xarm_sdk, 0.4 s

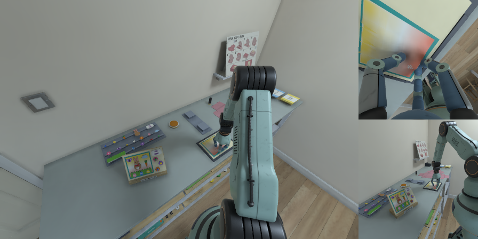R 306 -343 30, -8 0 -100, -100 1 8, 20, tips 0 -38 147, 8 4 146, -6 3 146. Base. Camera 38 164 769, 60 -41 -68, -56 -83 0
arm.set_servo_cartesian([306.2, -343.4, 29.6, 175.2, 0.0, -90.9])
arm.set_gripper_position(121)
arm.move_thumb(0.0, -38.5, 147.3)
arm.move_index(7.6, 4.1, 145.8)
arm.move_middle(-6.4, 3.1, 146.2)
base.move(0.0, 0.0, 0.0)

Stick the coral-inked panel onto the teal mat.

arm.set_servo_cartesian([305.4, -343.2, 27.7, 174.7, 0.1, -90.8])
arm.set_gripper_position(222)
arm.move_thumb(0.0, -50.1, 145.0)
arm.move_index(15.3, 8.7, 145.2)
arm.move_middle(-14.1, 8.1, 145.6)
base.move(0.0, -0.1, 0.0)
